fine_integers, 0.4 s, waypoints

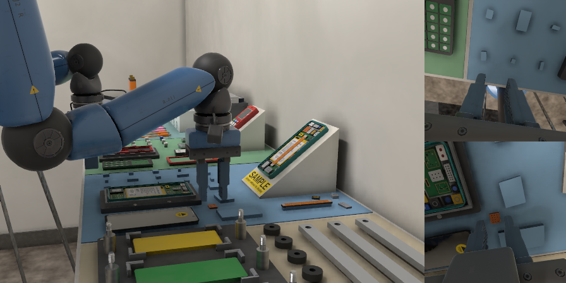R 413 -71 24, 0 0 -100, 100 0 0, 28. L 187 162 39, 0 0 -100, 1 -100 0, 30. Base. Camera 224 -891 314, 22 95 -22, 97 -23 0
41323,-7139,2438,-22186,-22233,-23,2806,18655,16222,3896,31370,186,16,3000,0,0,0

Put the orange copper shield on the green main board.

41323,-7139,838,-22233,-22192,-43,2806,18595,16157,3959,31454,172,-12,3000,1,2,0
